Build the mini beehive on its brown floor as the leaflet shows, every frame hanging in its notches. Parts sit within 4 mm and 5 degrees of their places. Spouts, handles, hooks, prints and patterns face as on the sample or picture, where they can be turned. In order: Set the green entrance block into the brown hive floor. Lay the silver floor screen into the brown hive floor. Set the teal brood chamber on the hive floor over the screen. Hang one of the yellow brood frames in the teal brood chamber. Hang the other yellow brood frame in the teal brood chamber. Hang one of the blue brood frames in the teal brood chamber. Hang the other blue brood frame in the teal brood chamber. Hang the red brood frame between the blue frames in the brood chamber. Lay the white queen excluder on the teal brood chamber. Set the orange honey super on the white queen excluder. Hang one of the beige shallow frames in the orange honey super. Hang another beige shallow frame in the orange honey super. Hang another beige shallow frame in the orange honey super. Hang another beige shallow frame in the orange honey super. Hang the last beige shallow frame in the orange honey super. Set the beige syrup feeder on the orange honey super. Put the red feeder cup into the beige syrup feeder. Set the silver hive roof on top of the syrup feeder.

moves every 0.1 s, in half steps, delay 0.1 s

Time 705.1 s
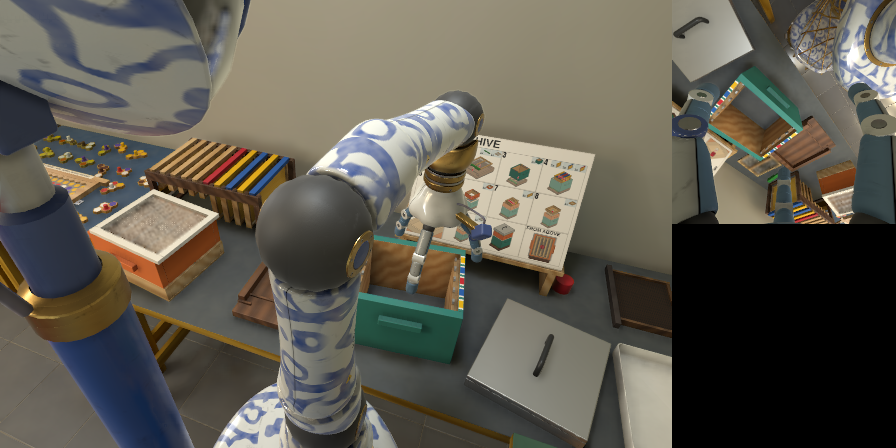C539 R542627386500600500400500498142t500418647i571541647m429541647e498557320

hold
R500494500
R500482500e500482500
R500466500e500464500
R500454500e500456500
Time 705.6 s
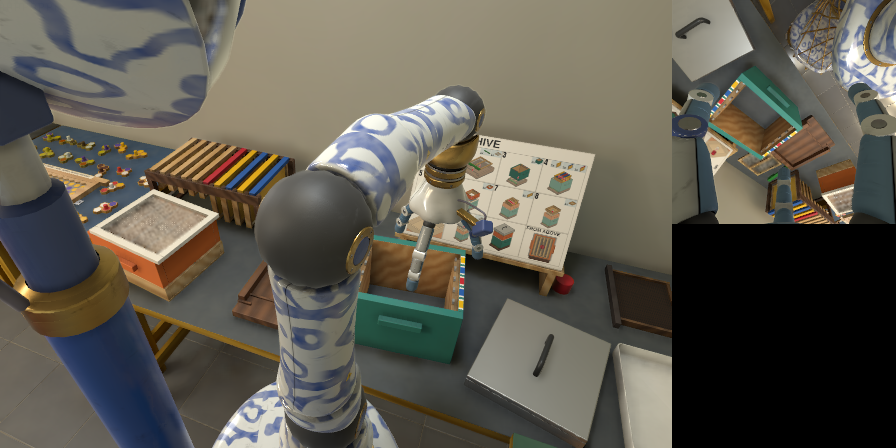C539 R542624386500600500400500498142t500418647i571541647m429541647e498556320

R500448500e500458500
R500450500e500458500
R500458500e500458500
R500462500e500458500
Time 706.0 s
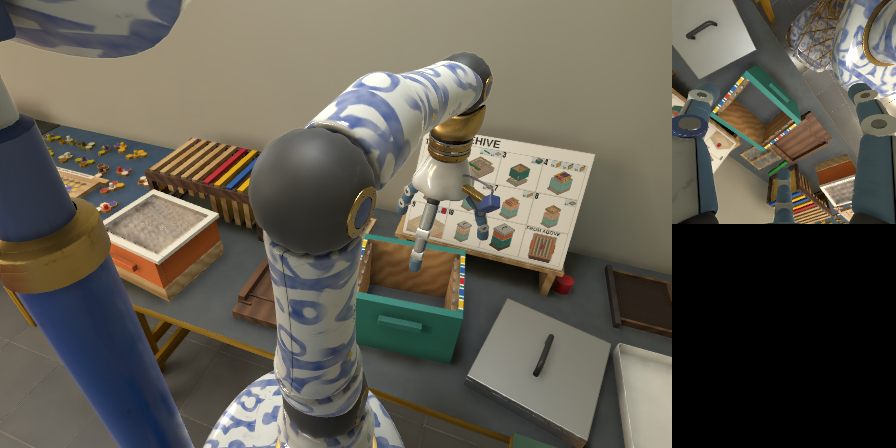C539 R542612386500600500400500498142t500418647i571541647m429541647e497545319

R500460500e500458500
R500466500e500458500
R500482500e502470501
hold
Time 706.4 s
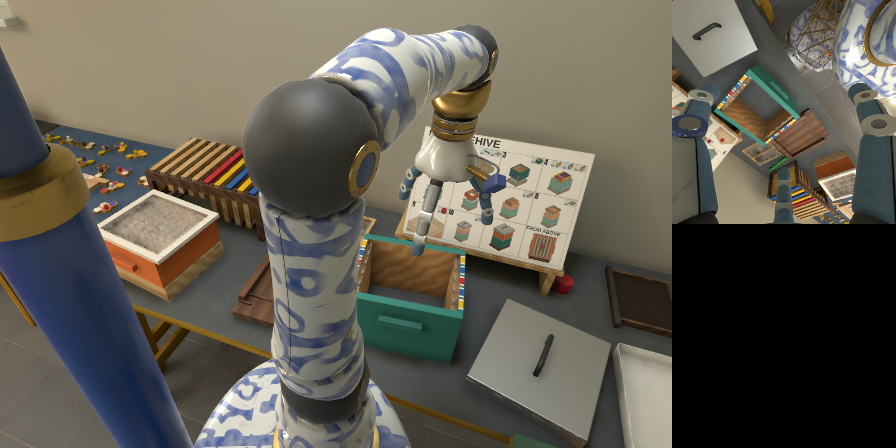C539 R542606386499600500400499498142t500418647i571541647m429541647e498536320

hold
hold
hold
hold
B502502500
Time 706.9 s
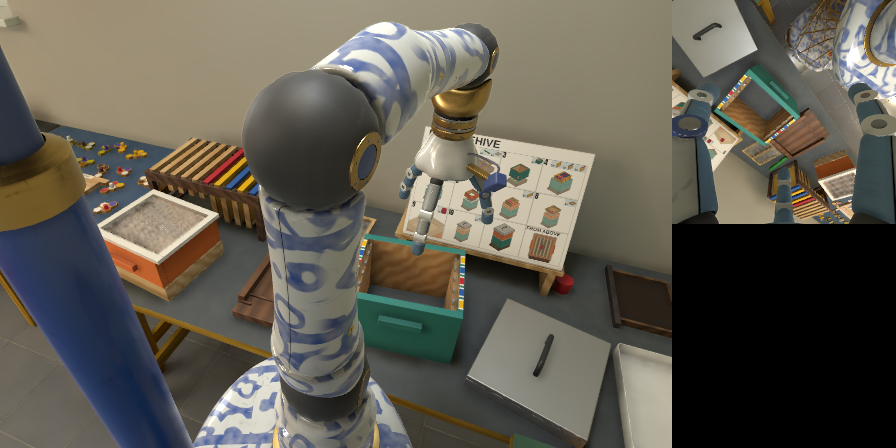C539 R542606386499600500400499498142t500418647i571541647m429541647e498536320

B505508500
B510516500
B516525500
B521532500
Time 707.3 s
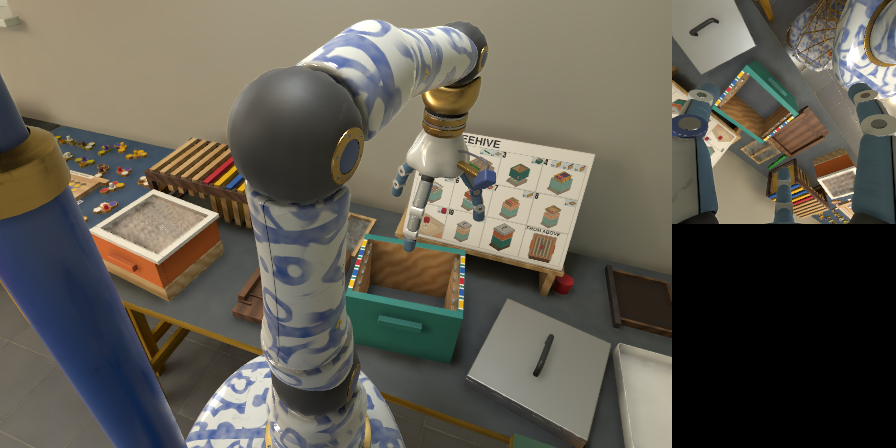C539 R536606390499600500400499498142t500418647i571541647m429541647e491536324

B525538500
B528543500
B531548500
B534552500
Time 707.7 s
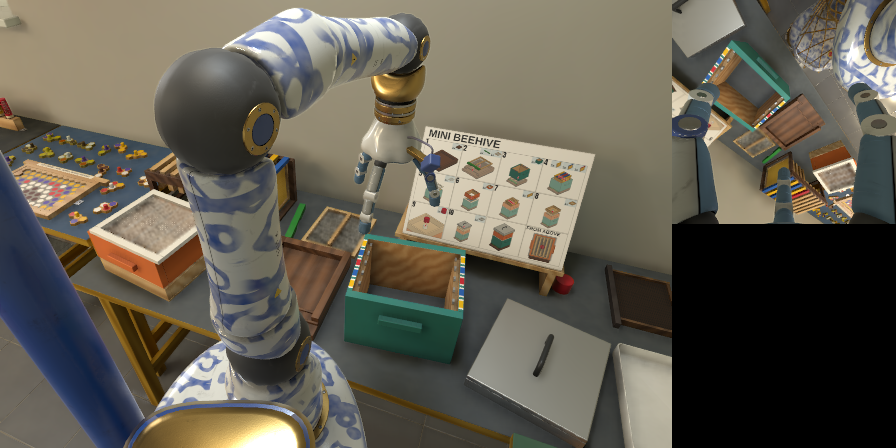C539 R518606402499600500400499498142t500418647i571541647m429541647e473536335

B536556500
B538558500
B539559500
B538559500
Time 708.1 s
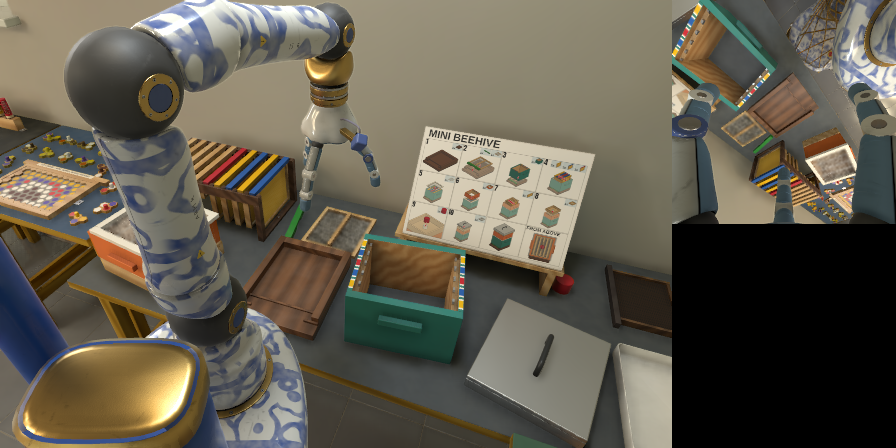C539 R493606417500600500400500498142t500418647i571541647m429541647e448536351

B537558500
B536556500
B535553500
B532549500
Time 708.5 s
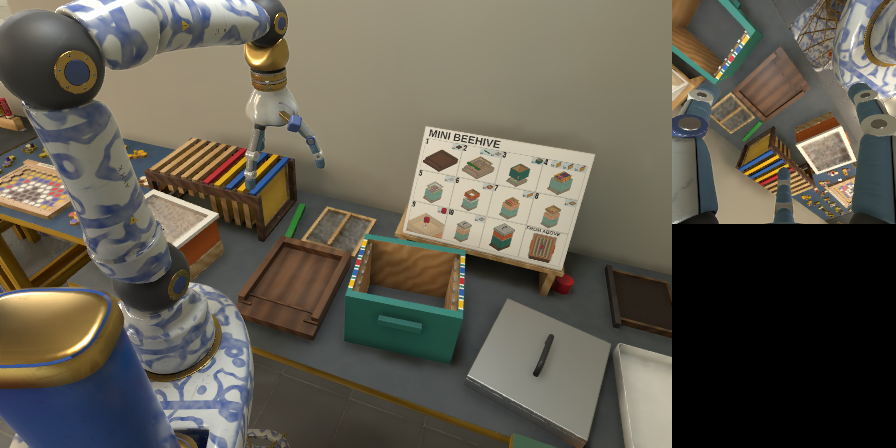C539 R468606433500600500400500498142t500418647i571541647m429541647e424536366

B529544500
B525539500
B521532500
B516525500
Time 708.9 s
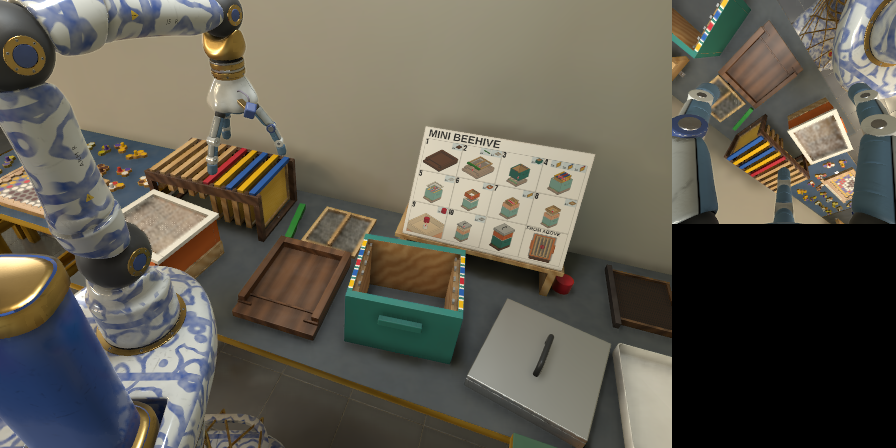C539 R453606443500600500400500498142t500418647i571541647m429541647e410536375

B511517500
B506510500
hold
hold
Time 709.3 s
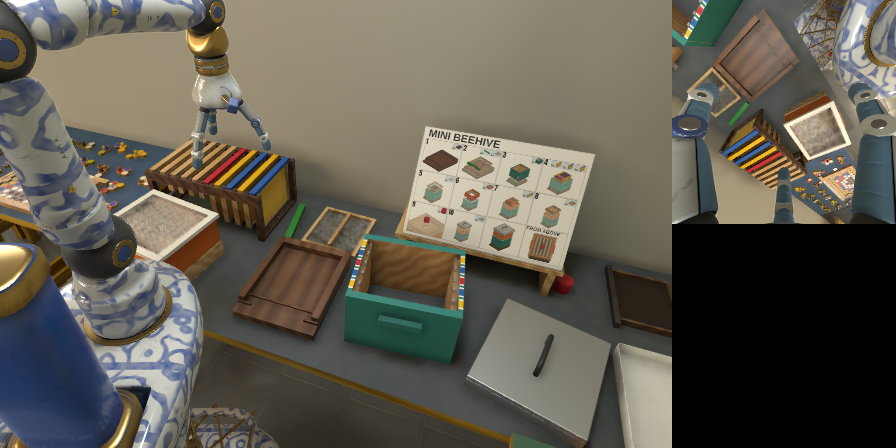C539 R446606447500600500400500498142t500418647i571541647m429541647e402536380

hold
hold
hold
R506512512t500505500i496498500m504498500
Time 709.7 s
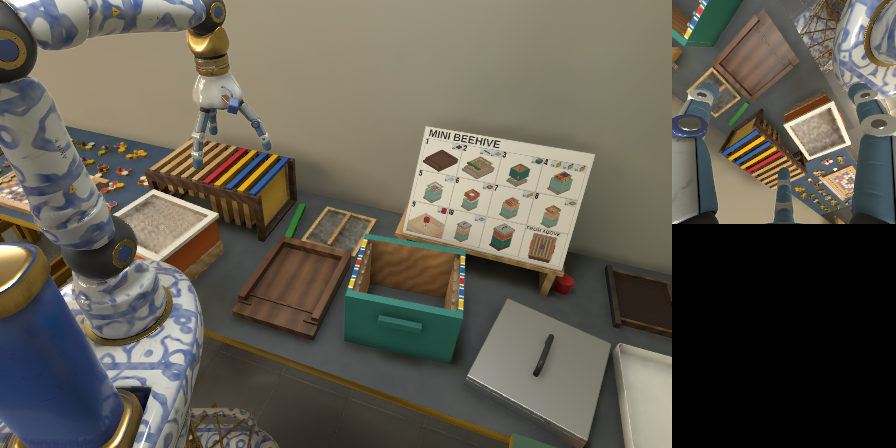C539 R446606446500600500400500498142t500418647i571541647m429541647e402536380

R516526525t500510500i491495500m509495500
R530542540500504500500t500512500i490494500m510494500
R541550549500506500500t500510500i491495500m509495500
R552552547500508500500t500507500i491495500m509495500
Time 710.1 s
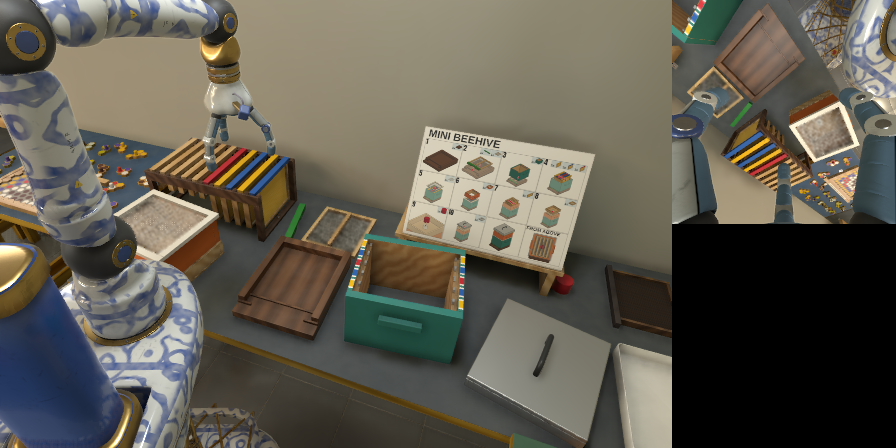C539 R451612453499600499400499500125t500429647i561535647m439535647e404536386

R557550544501508498500t500505500i491495500m509495500
R557550544501508498500t500505500i491495500m509495500
R553552546501508498500t500506500i491495500m509495500
R544556551501510498500t500507500i491494500m509494500
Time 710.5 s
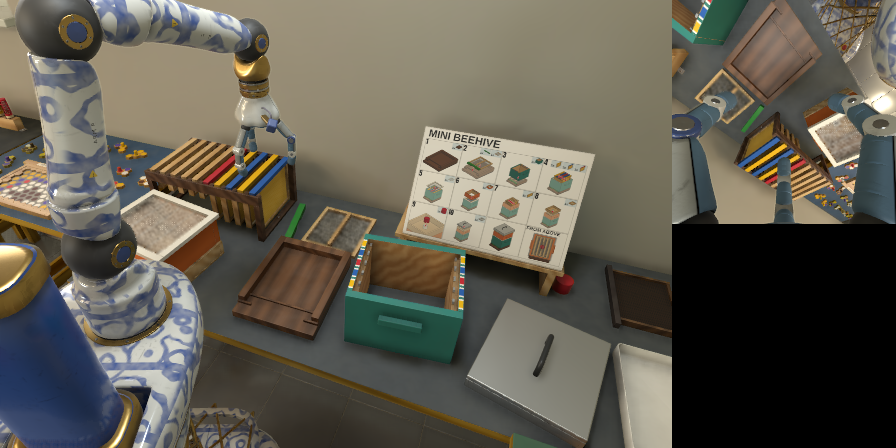C539 R462623462499600499400499506105t500437647i551530647m449530647e412538401

R533560556501510498500t500508500i491494500m509494500
R523562558503508500500t500508500i490494500m510494500
R518562559503508500500t500508500i490494500m510494500
R512562560501508498500t500508500i490494500m510494500
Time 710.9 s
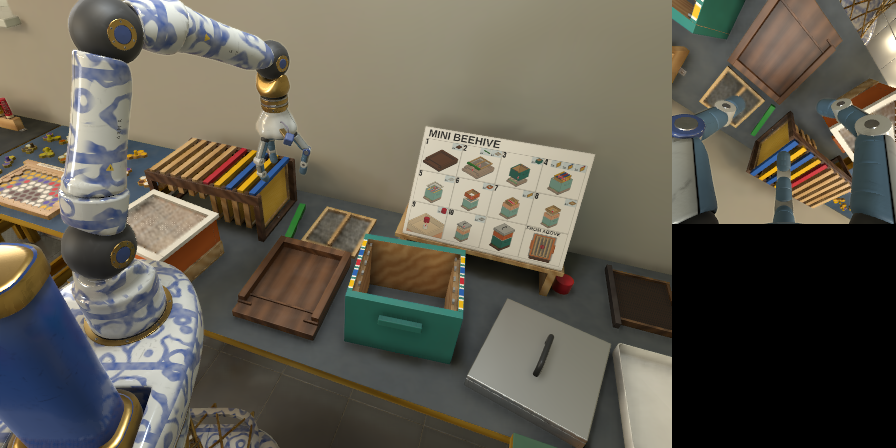C539 R469636474499600499401499512082t500446647i540523647m460523647e419543416

R507564560501508498500t500508500i489494500m511494500
R503564562501508498500t500510500i489494500m511494500
R500564563503508500500t500512499i495497499m505497499
R498564562503506500500t500512499i494497499m506497499
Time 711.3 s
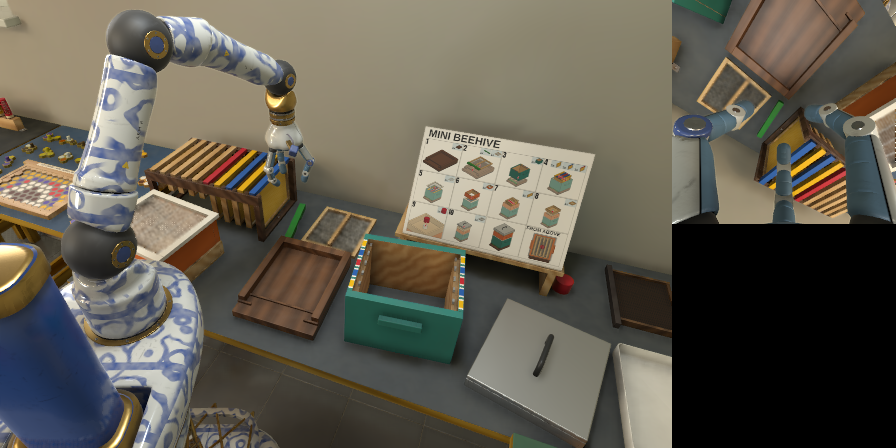C539 R471649487499600499402500518056t500457647i528516647m472516647e424551430

R497564560t500513500
R497564560t500502500i496498499m504498499
R495566559t500510497i484491494m516491494
R495566556t500503500i499500500m501500500
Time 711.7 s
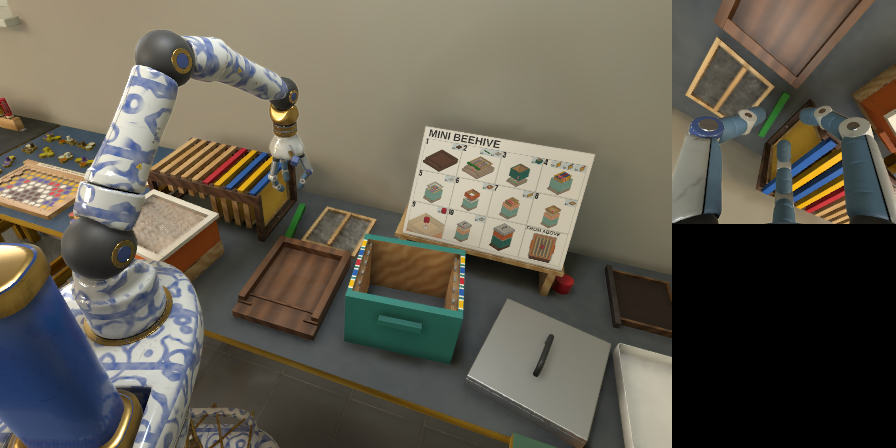C539 R471665501499600499402500520038t500468646i522512645m478512645e429564444

R495566556t500508498i494496498m506496498
R495568556t500515495i487492493m513492493
R493570555t500500501i505503502m495503502
R493570552
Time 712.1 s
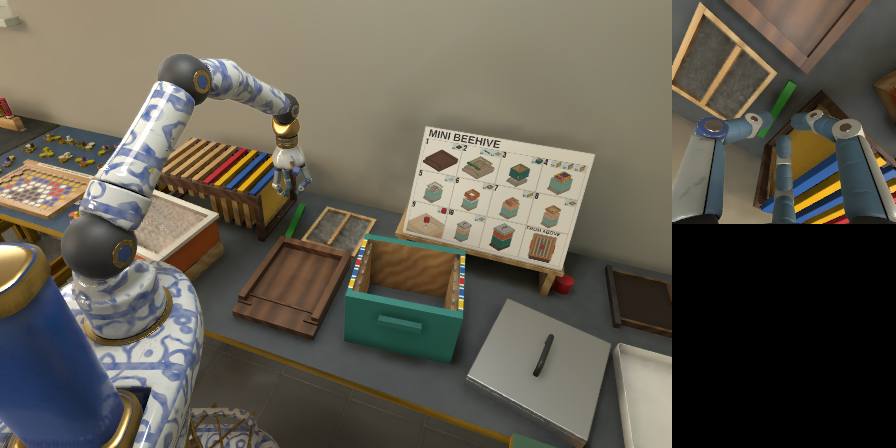C539 R470680513499600499402500520014t500481643i511506641m489506641e431578454

R494570548t500491504
R493572545
R494574541
R495576536
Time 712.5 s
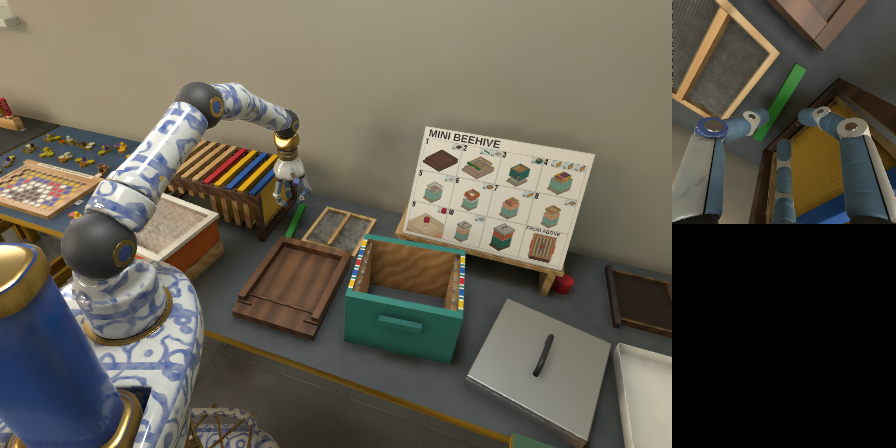C539 R468693522500600499402500520038t500473647i523513646m477514646e432590460

R495574529
R498562519
R500546510
R499526504
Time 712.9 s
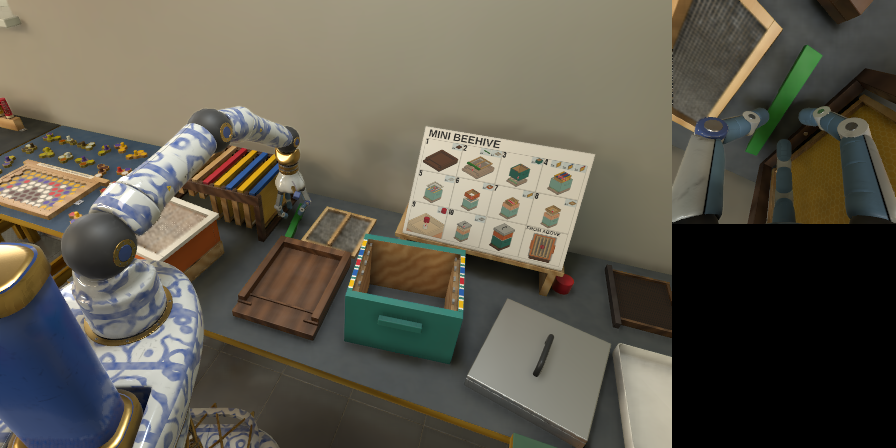C539 R468708527500600499402500520038t500473647i523514646m476514646e434606465

hold
hold
hold
hold
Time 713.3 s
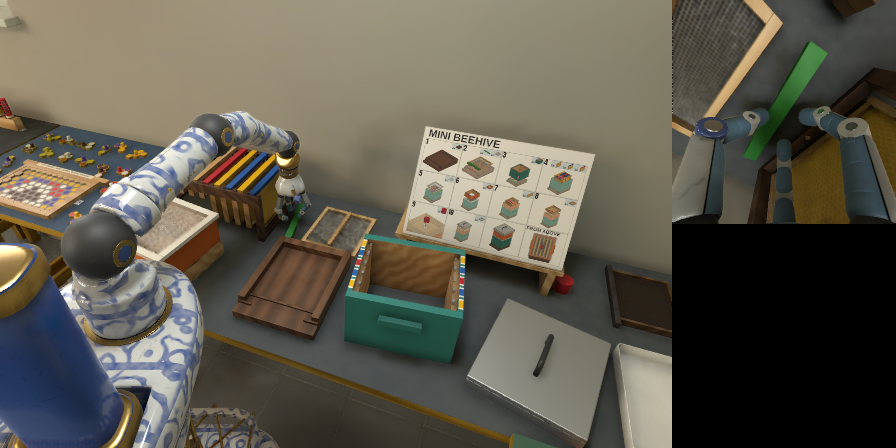C539 R468710528500600500402500520038t500473647i524514646m476514646e434609465

R505506504
R508514506500500497500
R508526503
R503532502t500503500i498499500m502499500
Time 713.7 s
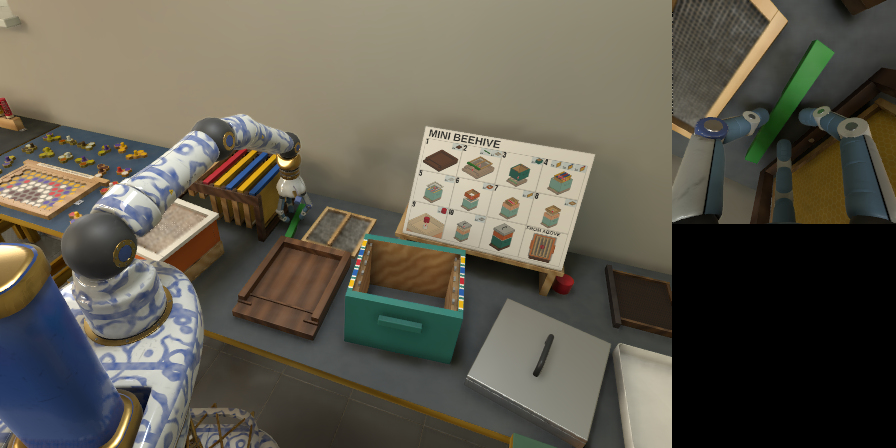C539 R469712529501600499402501520038t500473647i524514646m476514646e434611465

R500524500t500505500i493496500m507496500
R500510500t500505500i492495500m508495500
Rt500505500i496497500m504497500
Rt500501500i496497500m499500500
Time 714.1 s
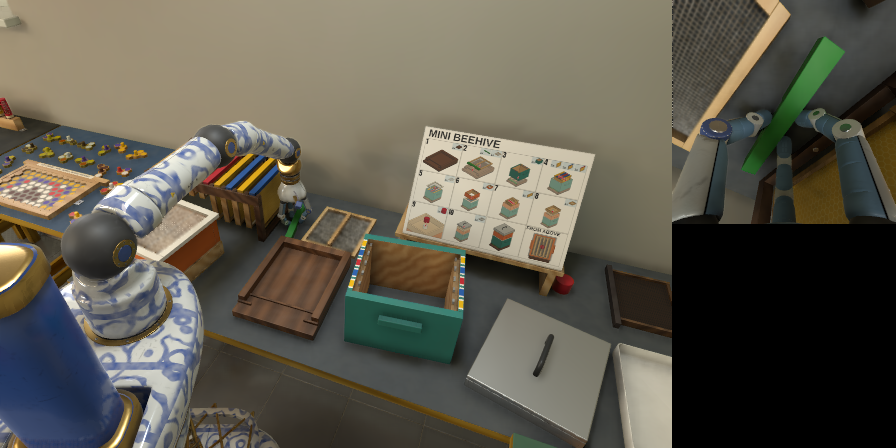C539 R469716529501600500402501520028t500477647i518511647m482511647e435616466

Rt500504498i496497498m504497498
R500502500t500508497i492495496m509494496
R500500500t500510496i490493494m512492494
R500486500t500510496m510493495
R500468500500502503500t500511496i493493496m507493496
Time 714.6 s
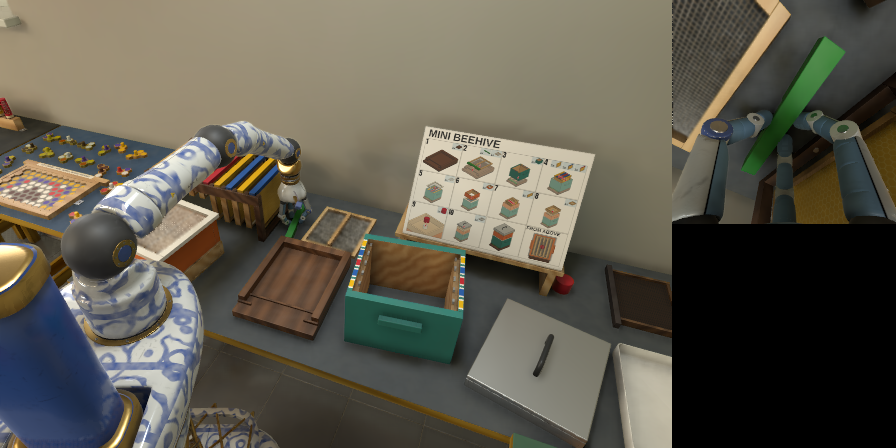C539 R469716529501600500402501520023t500477647i515511646m485510646e435616466

R501442496500510503500t500510496i493494496m507494496e492452497
R503424490500520500500
R503420480500530500500
R505428471500534500500
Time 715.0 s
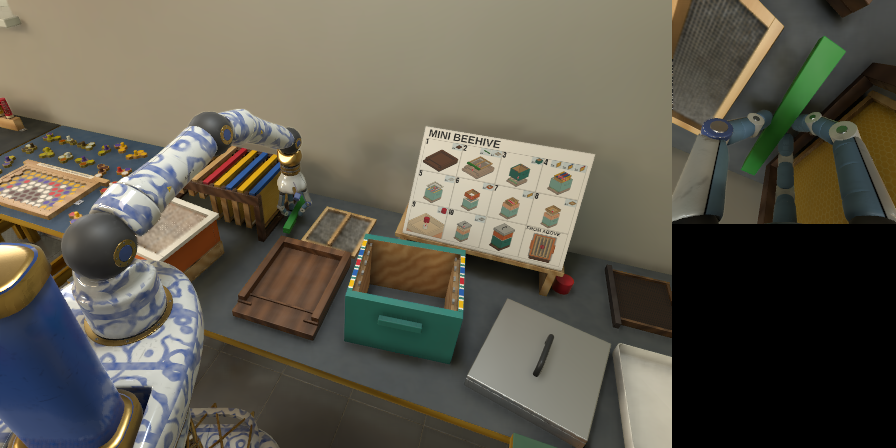C539 R469703527500600500405500530020t500477647i513510644m488510645e433601464

R510438457499536502500
R511452443497536500500
R512468431497536500500
R512480426500536500500
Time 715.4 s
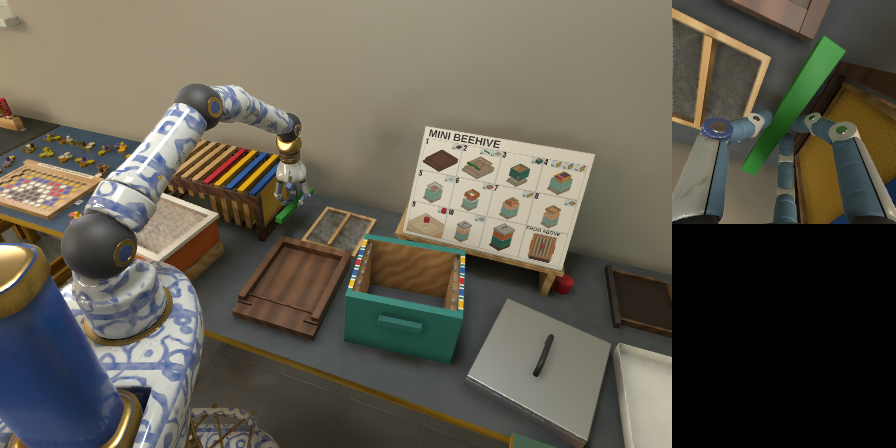C539 R471692519500600500414500551020t500477647i512510644m488510644e431589460

R510492424500536500500
R508498423499538502500
R507500422497538500500
R504500422497536500500e490466480
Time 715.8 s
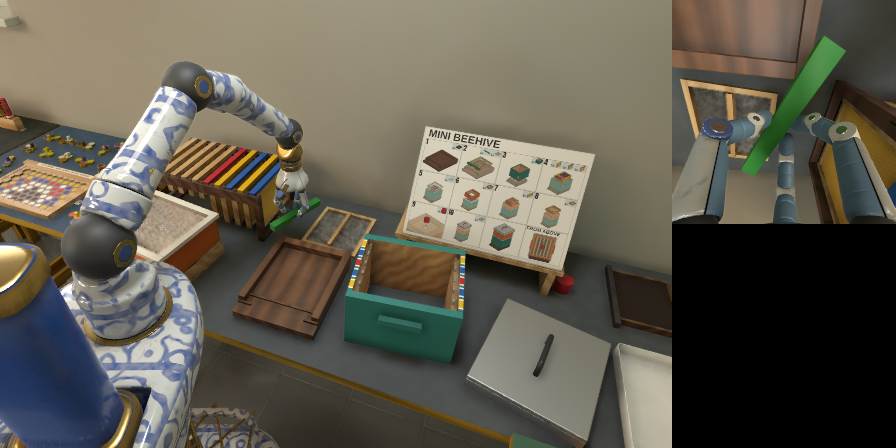C539 R473690503500600501431500573020t500477647i512510644m488510644e430577454

R501500423499536502500e490466480
R496500424499536502500
R494498422500536500500
R492496421498536499500
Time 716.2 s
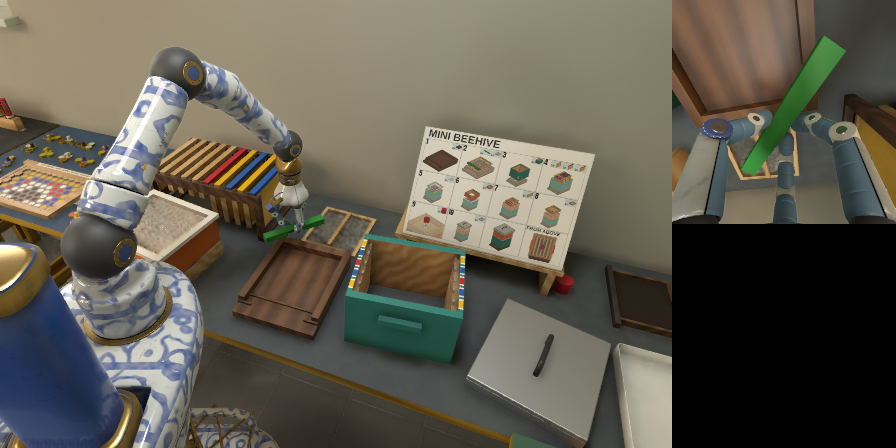C539 R472690486500600500454500589020t500477647i512510644m488510644e429569449

R491496423497536500500
R490498424499536502500
R490500424499536502500
R490502421499536502500
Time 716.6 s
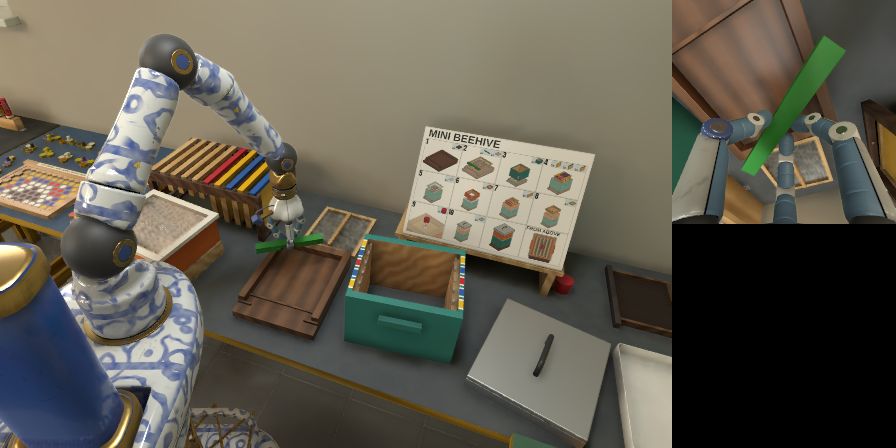C539 R470690469500600500479500598020t500477647i512510644m488510644e428562443

R491504423499536502500
R493508424500536500500
R494512425500536500500
R494518425499536502500e519496485
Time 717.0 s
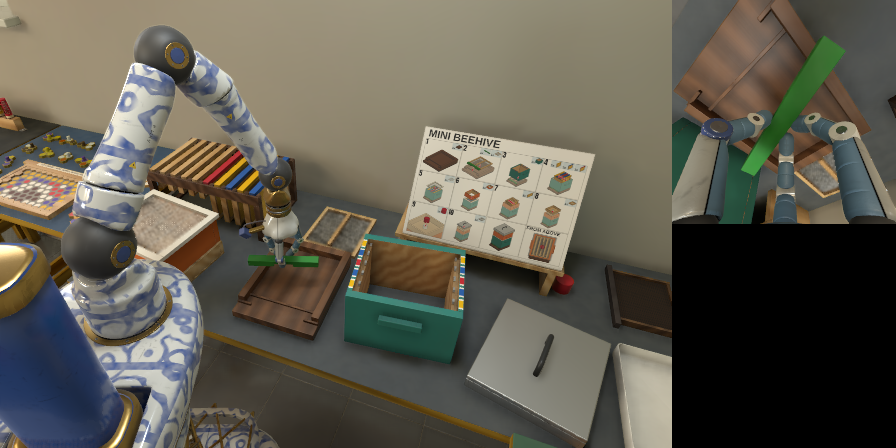C539 R468690453500600501506499600020t500477647i512510644m488510644e430558437

R497526428499536502500e528504486
R497534435498532499500e543510483
R498538453498520499500e548516484
R499534474e543518490
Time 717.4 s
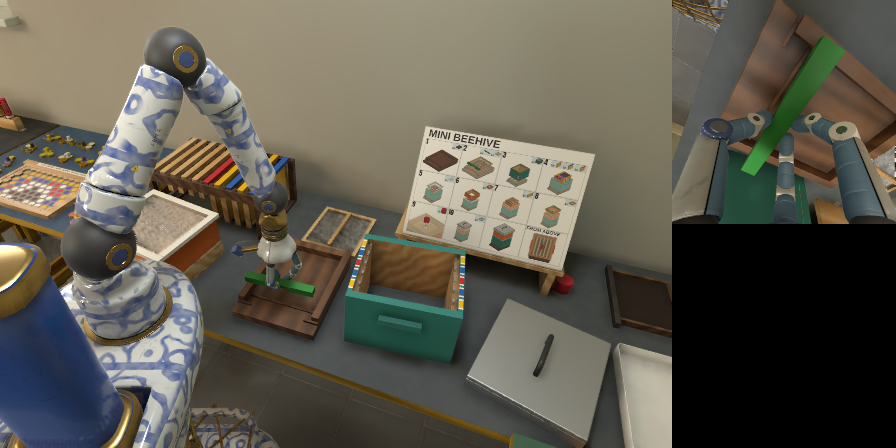C539 R467697436500600500534500594020t500477647i512510644m488510644e439559432

R500522490e525514497
R500506497500500500500e508504499
hold
hold
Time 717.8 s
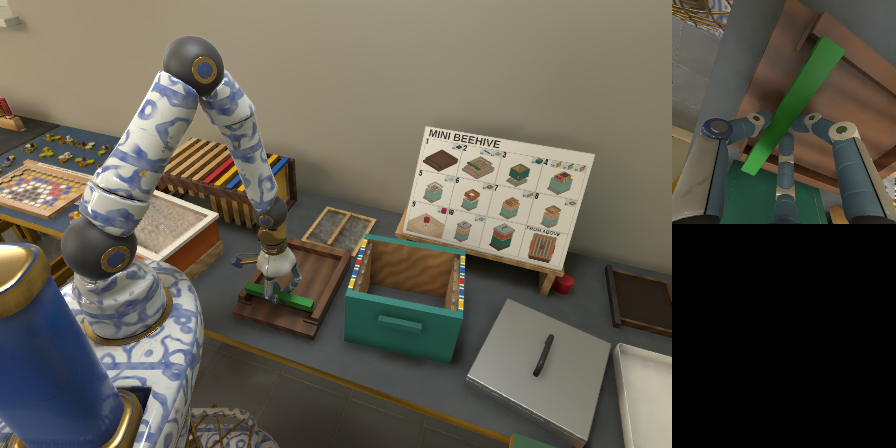C539 R467701434500600500535500594020t500477647i512510644m488510644e443561431

R498506499489500501500
R497512498480502503500
R499516502484502501500
R500518500
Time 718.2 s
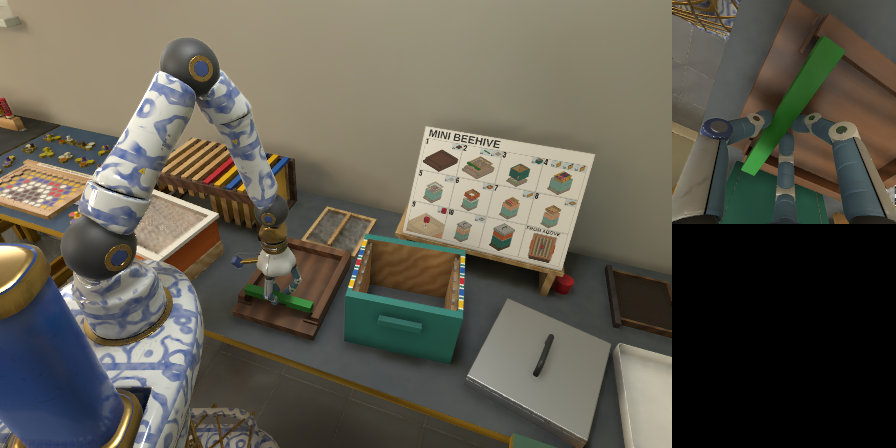C539 R466702433499600492536508593020t500477647i512510644m488510644e437565441

R500522500
R500524500
R500522500
R500518500i495494497m505494497
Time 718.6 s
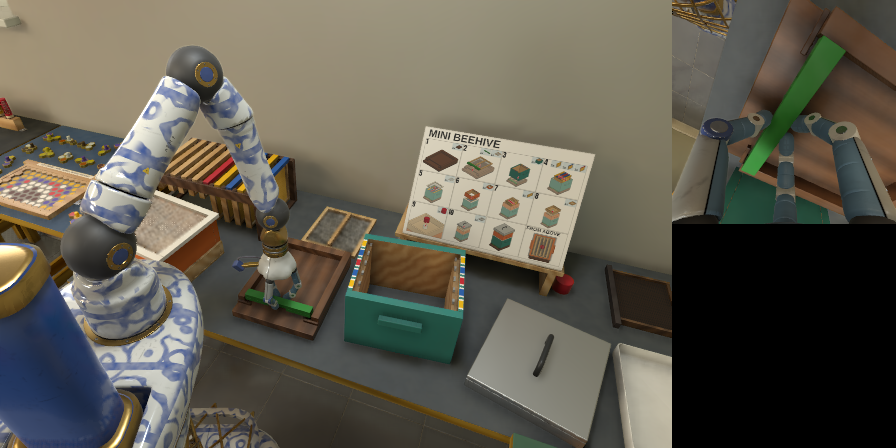C539 R467707433499600490536510593020t500477647i512510644m488510644e440568442

R500512500t500507497i499496499m501496499
R500506500t500500499i506500501m494500501
Rt500496500i511503502m489503502
Rt500495500i512504502m488504502
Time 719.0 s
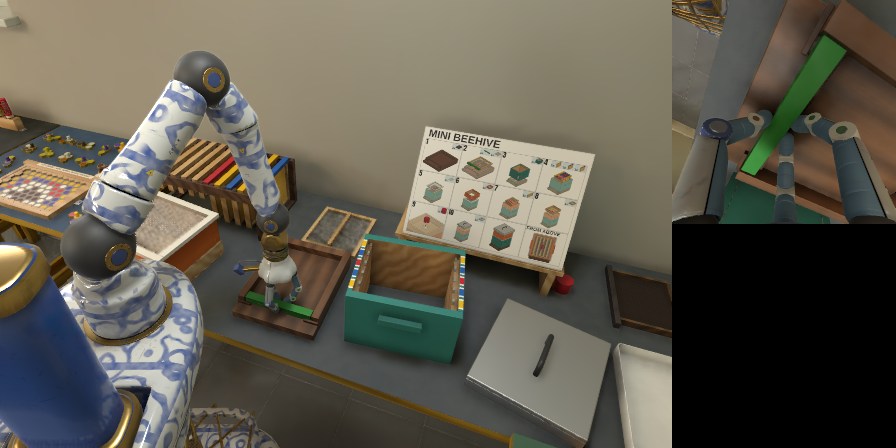C539 R467709433499600490536509593022t500476646i513510644m487511644e442570442

Rt500496500i513504503m487504502
Ri513505504m488504503
R500502500t500499500i512505504m490504503
R499492502t500501500i512505504m492503503
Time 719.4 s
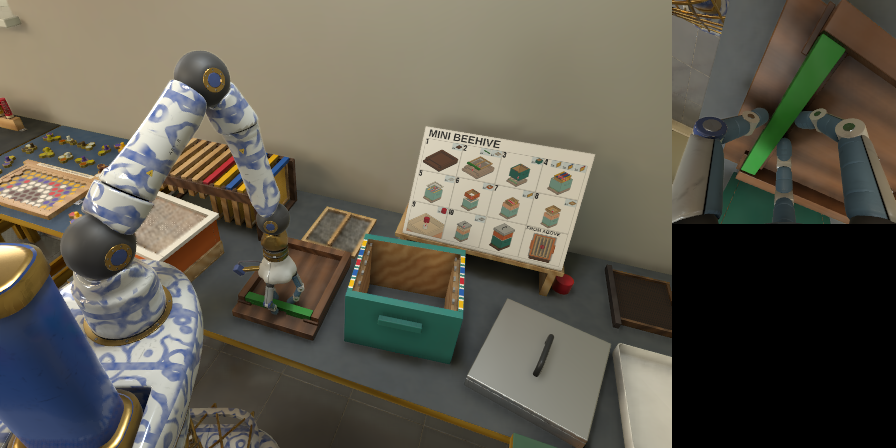C539 R467709433499600490536509593035t500472646i520512645m477513645e442569442

R499478502t500501500m493503502
R500470500m500501500
R500470500i497499499m504499499
R500482500i494498499m505498499
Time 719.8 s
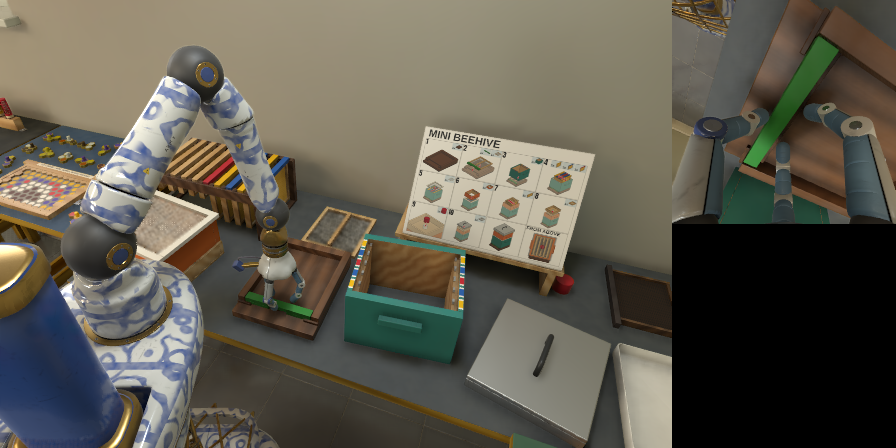C539 R467705433499600490536509593047t500473646i530516648m471516648e439567441

Rm504498499
R500498500
Ri498499499
hold
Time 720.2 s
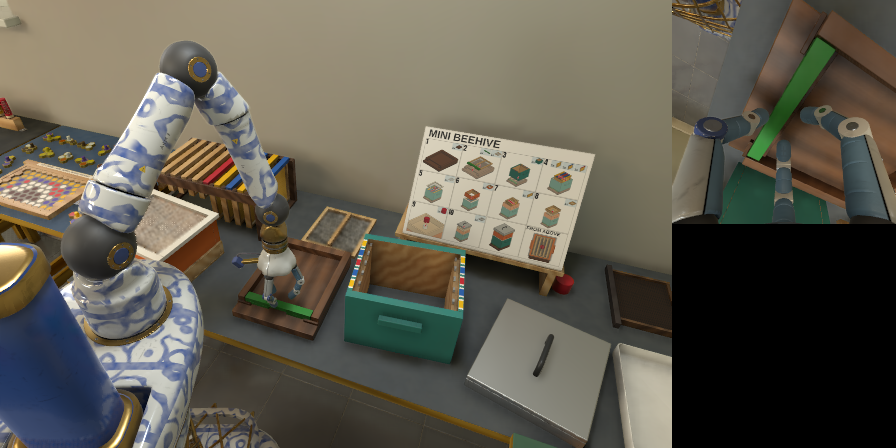C539 R467703433499600490536509593040t500472646i525514647m475514647e437565441

hold
R500486500
R500472500
R498464499
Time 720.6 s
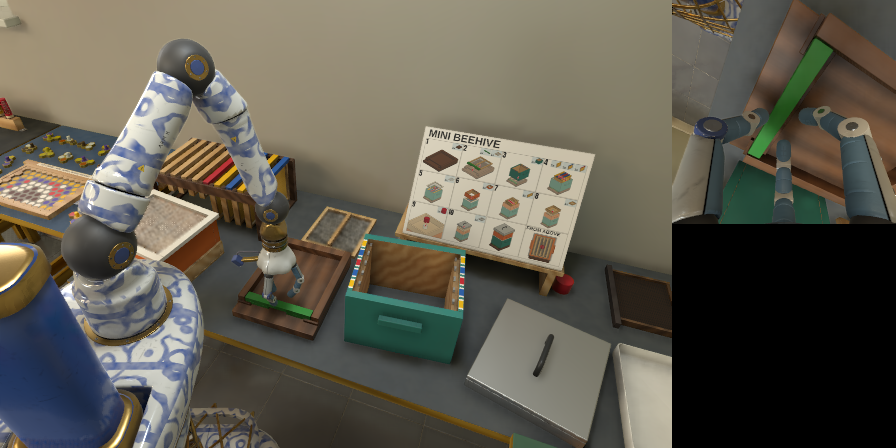C539 R466701433499600490536509593039t500472646i524514646m476514646e436564441

R500466500
R500480500e480490500
Re489500504
R500500500
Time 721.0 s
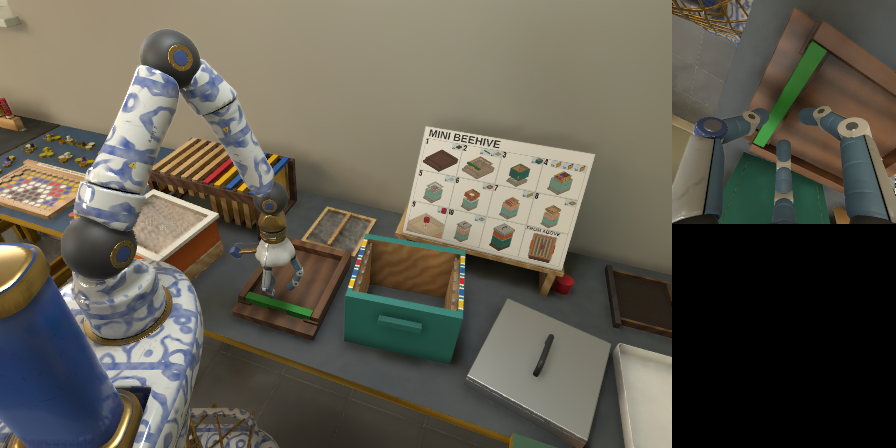C539 R466695433499600491536509593039t500472646i524514646m476514646e431560439

hold
B500499500
B503491500
B508477500
B512465500
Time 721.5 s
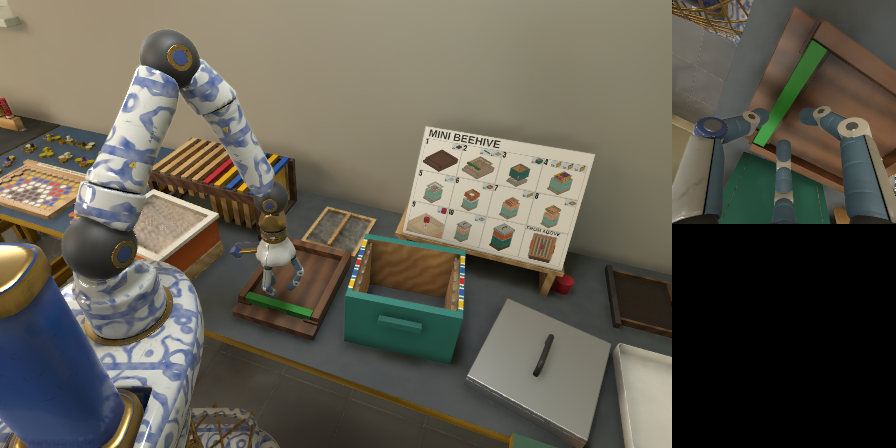C539 R467695434499600491536509593039t500472646i524514646m476514646e432560440

B513462500
B511469500
B506484500
hold
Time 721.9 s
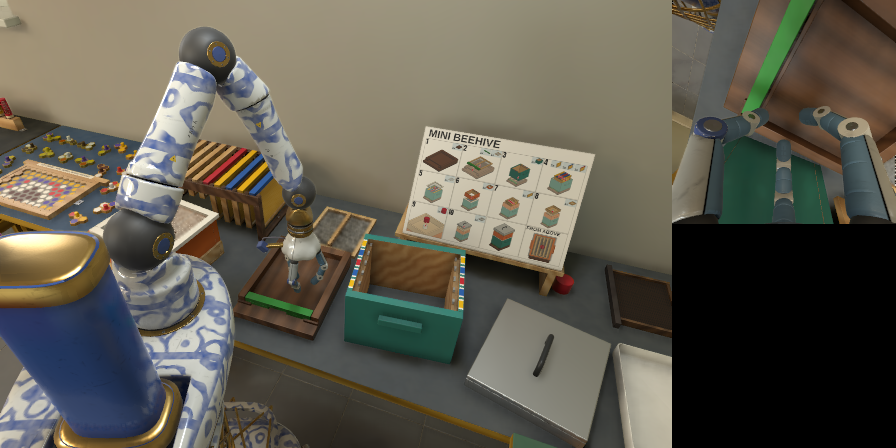C539 R483696440499600490536509593039t500472646i524514646m476514646e448560446

hold
hold
hold
hold
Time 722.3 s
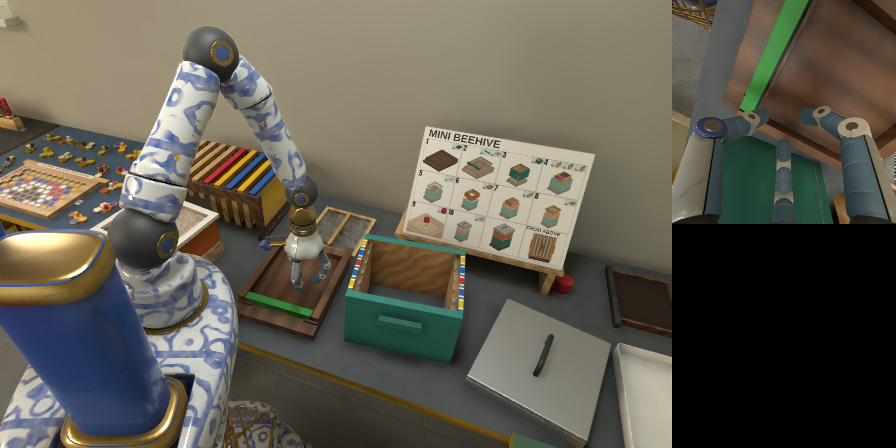C539 R483695439499600490536509593039t500472646i524514646m476514646e447560446

hold
R503484510500502500500t500504500i497498500m504498500
R505470519500508500500t500505500i496498500
R510468536500520500500m504498500
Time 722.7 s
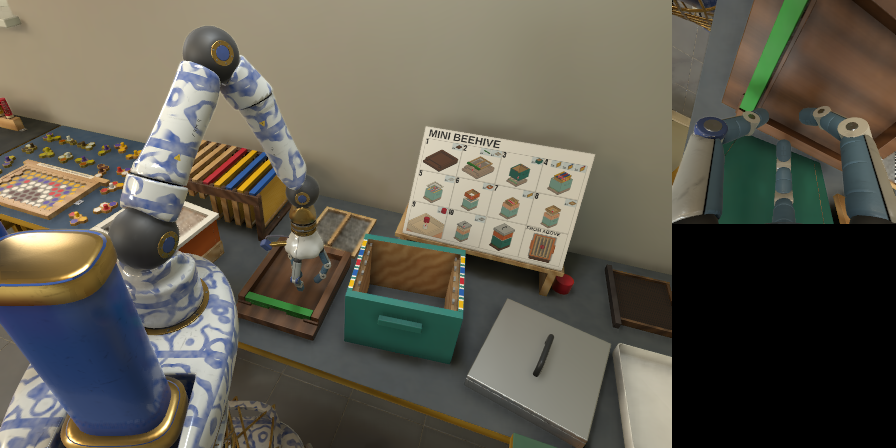C539 R483693441499600491537509592036t500474647i523513646m477513646e444559446

R515474552503530500500m502499499
R518482562503536500500t500505499i494497498m506497498
R519488565503538500500t500501500i499500500m501500500
R520494566501538498500t500503499i496497499m504498499
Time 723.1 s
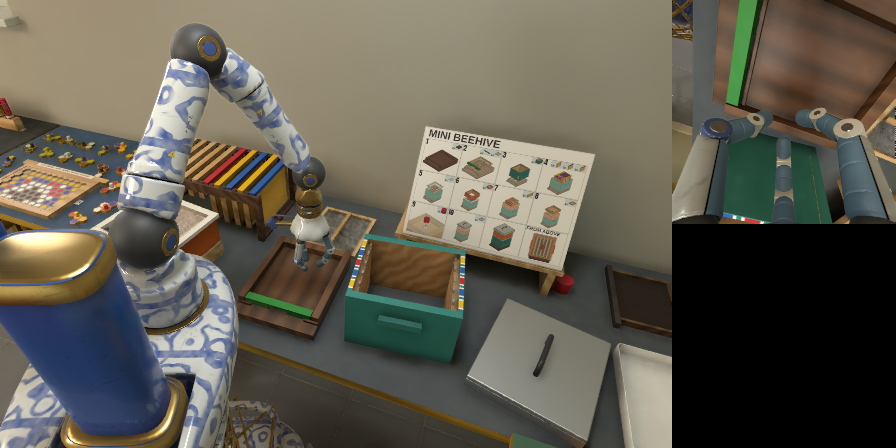C539 R486689450497600492554508584028t500478646i519511646m481511646e440560449

R520498566501538498500t500498500i501500501m499501501
R519502565504538498500
R519504565504538498500t500498501i502501501
R519508565504538498500e493538532
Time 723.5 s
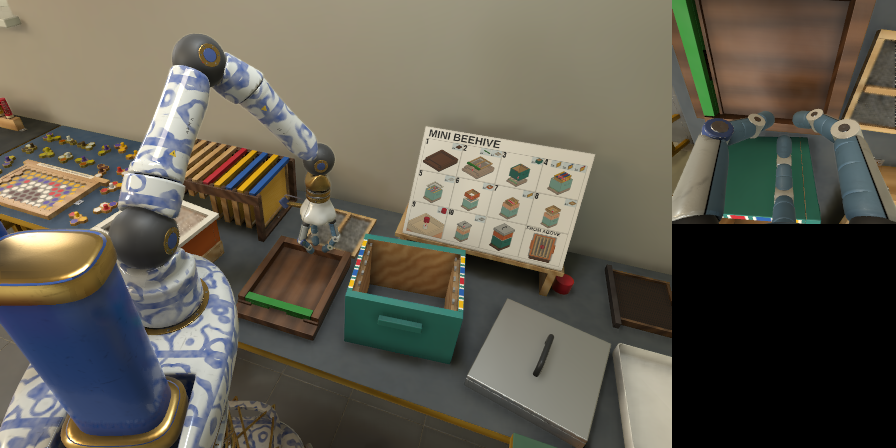C539 R491688466496600494578506562026t500478646i518510646m482511646e438568457

R519512565504538498500
R517514563501538498500
R517514563501538498500
R517518563502538497500
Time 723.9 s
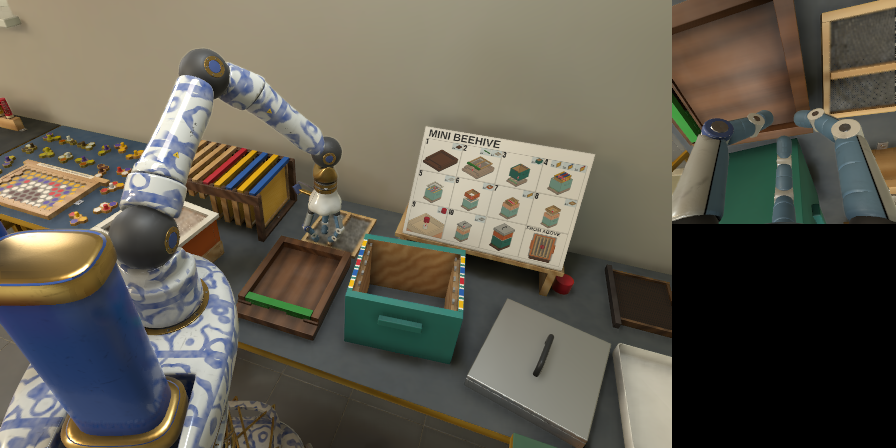C539 R495690478496600496591505541027t500478647i519511647m482511646e437576463

R518518562502538497500
R520520563504538498500
R520520563504538498500
R518522562502538497500
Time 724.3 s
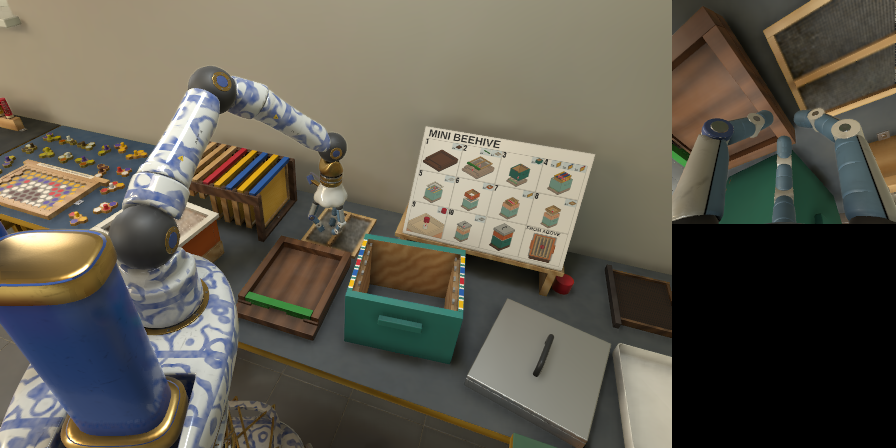C539 R500695494497600498599503510027t500478647i519511647m482511646e439589469

R517522561501538496500
R518524559502538497500
R518526559502538497500
R519532557502538497500
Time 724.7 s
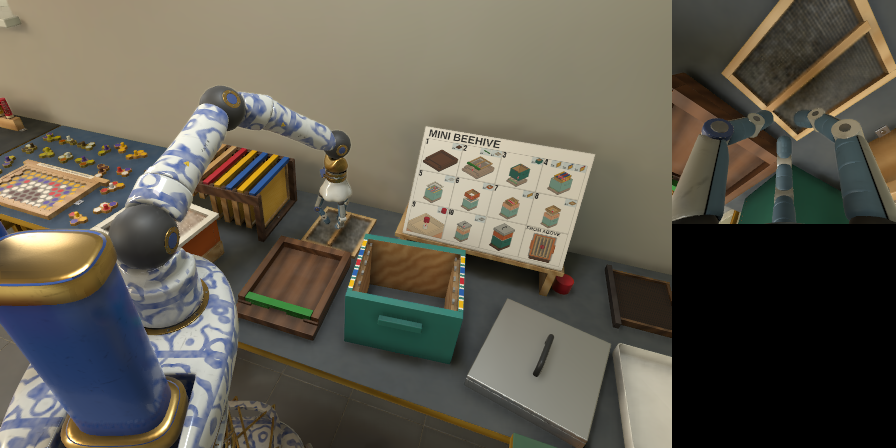C539 R503699505499600499599501485027t500478647i519511647m482511646e441598472

R515538552502536497500
R512540537501526498500
R507536520501512498500
R504522508501504498500
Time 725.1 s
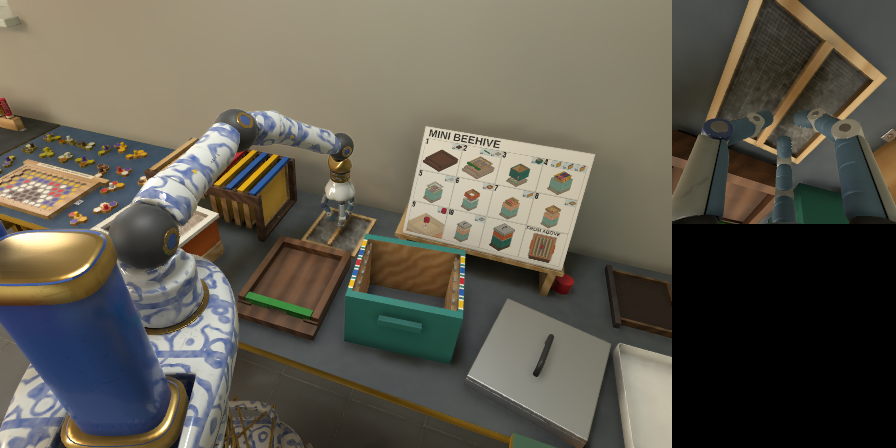C539 R507708516500600499592499460027t500478647i519511647m482511646e447613473

hold
R502500501503500500500
hold
hold
